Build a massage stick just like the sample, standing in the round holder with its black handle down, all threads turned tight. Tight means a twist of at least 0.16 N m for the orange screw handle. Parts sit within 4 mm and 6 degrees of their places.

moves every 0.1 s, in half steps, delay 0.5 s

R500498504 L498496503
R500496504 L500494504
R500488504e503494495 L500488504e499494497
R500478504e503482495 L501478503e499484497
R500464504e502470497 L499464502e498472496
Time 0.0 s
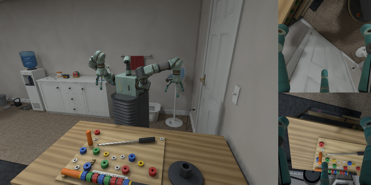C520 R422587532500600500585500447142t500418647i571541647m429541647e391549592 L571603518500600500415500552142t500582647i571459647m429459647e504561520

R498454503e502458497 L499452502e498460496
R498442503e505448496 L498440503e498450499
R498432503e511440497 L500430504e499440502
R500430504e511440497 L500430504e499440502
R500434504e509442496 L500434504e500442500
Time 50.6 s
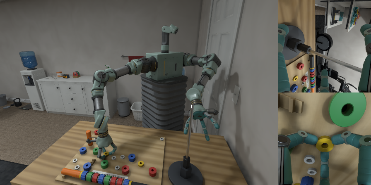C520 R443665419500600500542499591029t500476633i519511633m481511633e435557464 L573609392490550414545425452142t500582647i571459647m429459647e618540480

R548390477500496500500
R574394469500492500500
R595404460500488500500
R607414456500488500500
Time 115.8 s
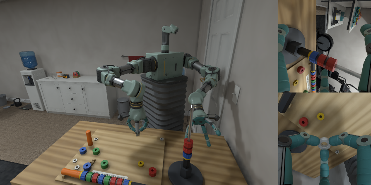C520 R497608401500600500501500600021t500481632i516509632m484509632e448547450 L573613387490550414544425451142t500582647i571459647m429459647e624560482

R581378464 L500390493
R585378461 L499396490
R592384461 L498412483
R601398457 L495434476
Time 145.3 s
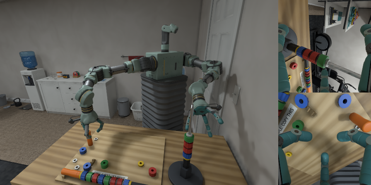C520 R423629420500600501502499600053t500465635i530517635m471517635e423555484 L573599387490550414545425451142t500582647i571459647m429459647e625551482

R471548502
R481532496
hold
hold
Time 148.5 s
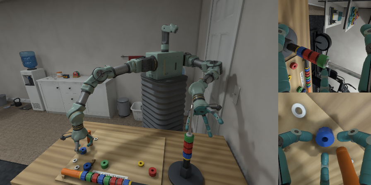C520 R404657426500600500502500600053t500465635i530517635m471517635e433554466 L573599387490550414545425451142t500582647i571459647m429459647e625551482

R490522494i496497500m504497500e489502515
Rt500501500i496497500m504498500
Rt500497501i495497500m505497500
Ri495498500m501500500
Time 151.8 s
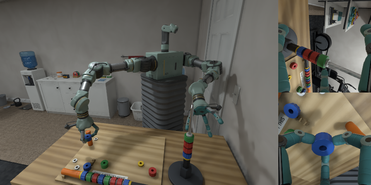C520 R423630420501600500502500600034t500472632i520512632m480513632e425546480 L573599387490550414545425451142t500582647i571459647m429459647e625551482

R608402449
R611404449
R612406450
R615408449
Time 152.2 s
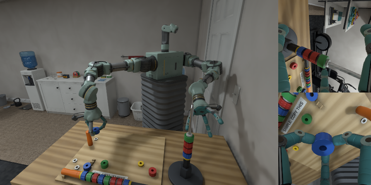C520 R439614413501600500502500600034t500472632i520513632m480513632e426545477 L573599387490550414545425451142t500582647i571459647m429459647e625551482

R616412447
R619416447e565482424
R621420443
R624422442
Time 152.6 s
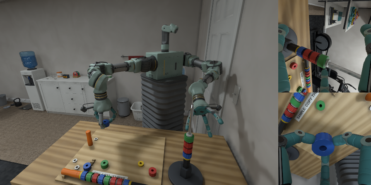C520 R453600407501600500502500600034t500472632i519513632m480513632e430545471 L573599387490550414545425451142t500582647i571459647m429459647e625551482

R625426443e585450429
R628430443e591440435 L499500495
R631436442e598432439 L499476495500502500500
R632438440e610430442 L499448495
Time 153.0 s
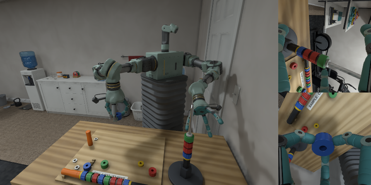C520 R474585398501600501502499600034t500472632i519513632m480513632e442544455 L573599387490550414545425451142t500582647i571459647m429459647e625551482

R633442438e617430450 L499414495
R635444439 L499398495
R635446442 L497398489
R639446449 L496410484
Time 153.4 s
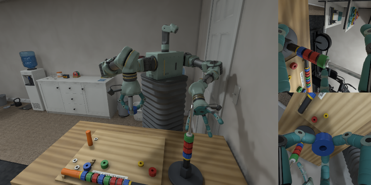C520 R491574391502600501502499600034t500472632i519513632m480513632e453539446 L573599387490550414545425451142t500582647i571459647m429459647e625551482

R640450466 L494434474
R641458487 L494454466
R634474508 L495476472
R622492520 L496488479
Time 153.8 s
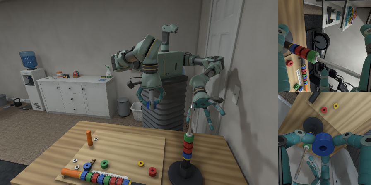C520 R515564381501600501502499600034t500472632i519513632m480513632e478527434 L573584387489550414544425451142t500582647i571459647m429459647e626540482

R601514517
R578528506i493496497m508496495
R549528496
hold
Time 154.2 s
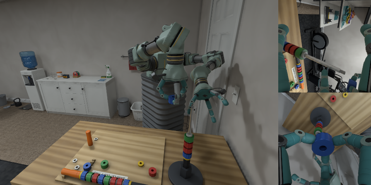C520 R534557378501600501502499600034t500472632i519513632m480513632e495522432 L572576384489550414544425451142t500582647i571459647m429459647e624534482

hold
hold
hold
R500510493
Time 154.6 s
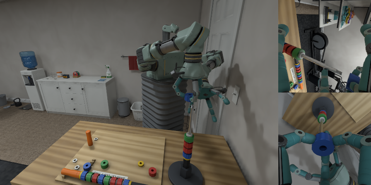C520 R550558381501600501502499600034t500472632i519513632m480514632e505521431 L572574383489550414544425451142t500582647i571459647m429459647e622534482

R501518491
R501524491
R501528491
R500534493
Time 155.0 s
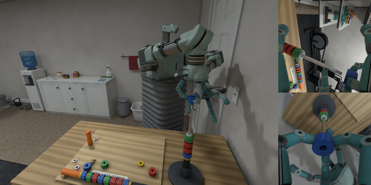C520 R552560381501600501502499600034t500473632i520513632m480514632e508523431 L572574383489550414544425451142t500582647i571459647m429459647e622534482

R501540494t500504499i494497497m506496497
R500544496t500501499i498499499m502499499
R500542496t500499500i501500500m499500500
R499532495t500498500i502501500m498501500
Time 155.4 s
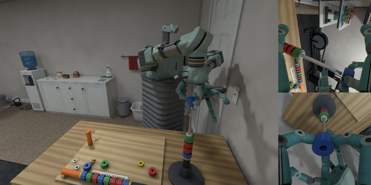C520 R552562381501600501502499600034t500473632i520513632m480514632e508524430 L572574383489550414544425451142t500582647i571459647m429459647e622534482

R499522495t500497500i503502500m497502500
R500512493t500496500i504502500m497502500
Rt500494504i508504504m492503504
Rt500497502i508503504
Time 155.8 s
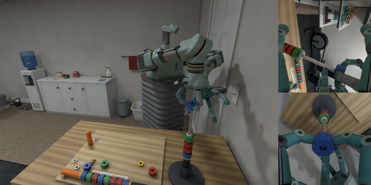C520 R552569380501600501502499600036t500471632i520513632m479514632e506528429 L572574383489550414544425451142t500582647i571459647m429459647e622534482

Rt500499502
hold
Rm499500501
R500496496m499500501 L499508495
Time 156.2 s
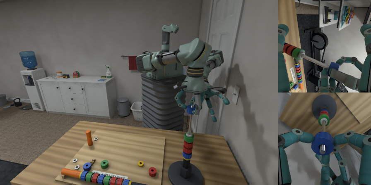C520 R552571380501600501502499600046t500467634i525516633m475517633e505530429 L572574383489550414544425451142t500582647i571459647m429459647e622534482

R500476496 L499532495
R499446495t500503498i496498496m504497496 L500562493
R492412498t500505497 L500594493
R477396508500502500500i496498497 L500608493
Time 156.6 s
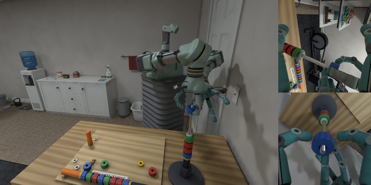C520 R552571380501600501502499600053t500466636i530518636m470518636e505530429 L572574383489550414544425451142t500582647i571459647m429459647e622534482

R443420527499506502500t500502499i496498499m503498499 L499602495
R406460547499510502500i496498500m504498500 L499586497
R376502562499516502500t500501500i497498500 L497562501
R363526568502518501500t500502500 L497544510
